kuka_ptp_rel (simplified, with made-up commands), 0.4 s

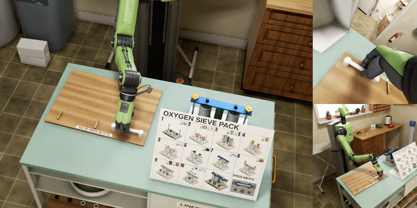R joints 35 18 74 -77 25, 650 -353 39, 0 0 -100, 85 -52 0, 9, tips 15 33 125, 24 57 125, 6 58 125, -10 40 66. Torso joints 706. Base. Camera 1676 -593 1500, -60 21 -78, 28 96 4

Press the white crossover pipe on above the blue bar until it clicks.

GRIP(0.0)
SET_thumb({thumb_x 1.1, thumb_y 9.5, thumb_z -4.1})
SET_index({index_x -0.9, index_y -5.7, index_z -1.4})
SET_middle({middle_x -0.5, middle_y -5.8, middle_z -2.3})
SET_ring({ring_x 0.0, ring_y 0.1, ring_z -4.5})
